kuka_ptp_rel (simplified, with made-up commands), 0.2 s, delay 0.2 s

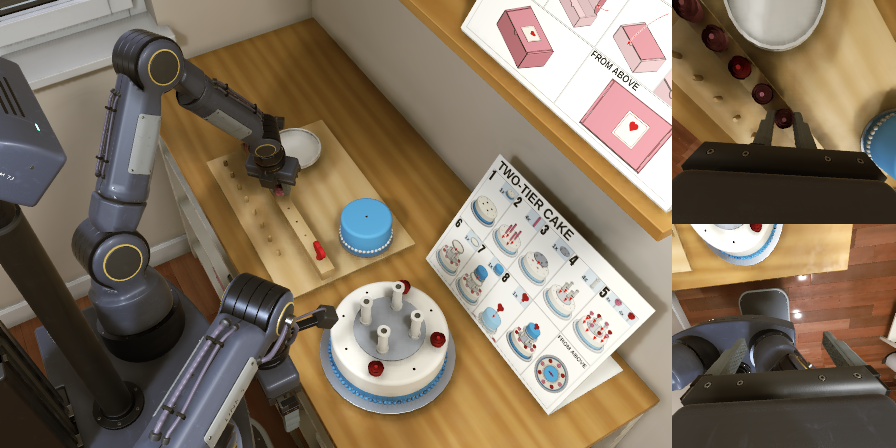R joints -38 -24 -2 123 -17 93 37, 200 -199 333, 0 0 -100, 0 -100 0, 110. L joints 11 32 -10 109 -44 27 62, 453 369 66, 16 16 -97, 71 -70 0, 26. Torso joints 588. Base. Camera 95 -614 1238, 28 55 -78, 88 -47 -1

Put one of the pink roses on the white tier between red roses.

L: PTP_REL {A1 -1.92, A2 -4.11, A3 2.61, A4 0.01, A5 2.13, A6 4.74, A7 -3.01}
L: GRIP(24.6)
